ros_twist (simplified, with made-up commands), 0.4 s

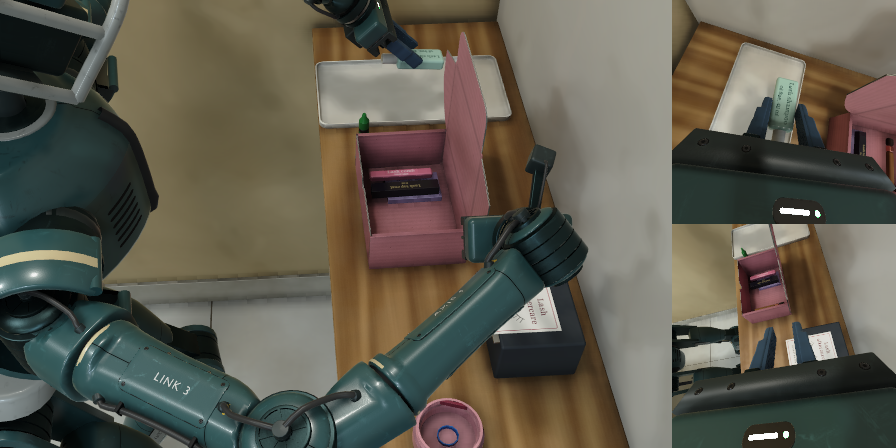R 561 -171 222, 9 71 -70, 99 -14 0, 24. L 589 300 124, 70 -6 -71, -8 -100 1, 34. Base. Camera 239 -797 1007, 13 65 -75, 98 -20 0

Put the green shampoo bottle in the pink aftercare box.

right_twist: {linear: {x: 0.000, y: 0.000, z: 0.000}, angular: {x: 0.00, y: 0.00, z: 0.00}}
right_gripper: {position: 0.024}
left_twist: {linear: {x: -0.096, y: -0.191, z: 0.023}, angular: {x: 0.01, y: 0.20, z: -0.03}}
left_gripper: {position: 0.031}
cmd_vel: {linear: {x: 0.000, y: 0.000}, angular: {z: 0.000}}
